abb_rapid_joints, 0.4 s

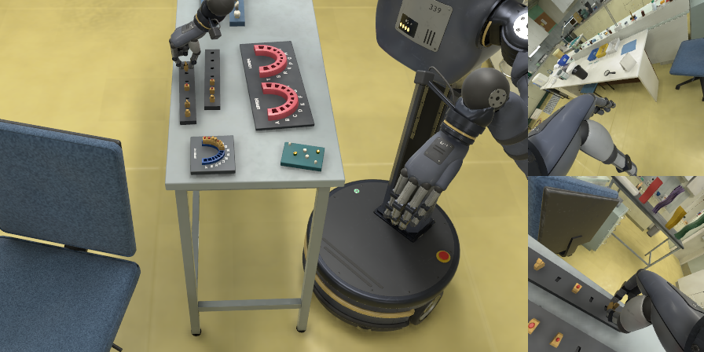R joints 27 97 -66 112 31 -42 94, 389 -546 42, 0 0 -100, 78 -62 0, 2, tips 15 34 124, 16 57 125, 6 44 65, -10 41 57, -21 40 52. L joints 60 48 -24 112 56 -108 34, 533 298 334, 0 0 -100, -100 0 0, 96, tips 15 12 123, 21 -106 124, 4 -106 125, -13 -107 122, -28 -104 102. Torso joints 746. Base. Camera 1223 611 1178, -47 -46 -75, -73 69 3
T_ROB_R: MoveAbsJ [27.3,97.5,-66.4,112.2,30.7,-42.3,93.5], vmax, fine, tool0;
T_ROB_R: g_MoveTo 2.3;
T_ROB_R: Set_thumb [15.5,33.6,123.7];
T_ROB_R: Set_index [16.0,57.4,125.0];
T_ROB_R: Set_middle [6.3,44.5,64.7];
T_ROB_R: Set_ring [-9.7,41.0,57.4];
T_ROB_R: Set_little [-21.5,40.4,52.2];
T_ROB_L: MoveAbsJ [59.6,48.4,-23.8,112.4,55.6,-107.6,34.1], vmax, fine, tool0;
T_ROB_L: g_MoveTo 96.0;
T_ROB_L: Set_thumb [15.0,12.0,123.1];
T_ROB_L: Set_index [21.1,-105.7,124.2];
T_ROB_L: Set_middle [4.0,-106.2,125.3];
T_ROB_L: Set_ring [-12.6,-106.9,121.5];
T_ROB_L: Set_little [-28.2,-104.4,102.2];
Set_torso [746.2];
Set_base [0.0,0.0,0.0];

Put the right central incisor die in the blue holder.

T_ROB_R: MoveAbsJ [27.6,98.4,-65.7,112.9,32.2,-42.5,92.5], vmax, fine, tool0;
T_ROB_R: g_MoveTo 0.0;
T_ROB_R: Set_thumb [15.4,39.1,122.0];
T_ROB_R: Set_index [16.8,52.2,122.9];
T_ROB_R: Set_middle [6.3,45.5,62.7];
T_ROB_R: Set_ring [-10.7,42.2,55.9];
T_ROB_R: Set_little [-21.2,40.6,51.6];
Set_base [0.2,0.0,0.0];
